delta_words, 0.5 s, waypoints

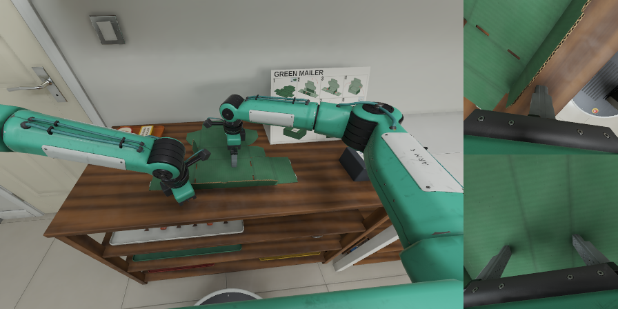R 4 512 519, 0 100 0, -8 0 100, 109. L -142 486 303, 0 99 17, 50 14 -85, 0. Base. Head -5 45. Camera 527, 0 71 71, 100 0 0

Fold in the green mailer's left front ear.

R down 8 near 1 tipaway 0 open 1 L left 24 down 10 near 1 tipaway 1 ccw 7 tipright 1 B500500500
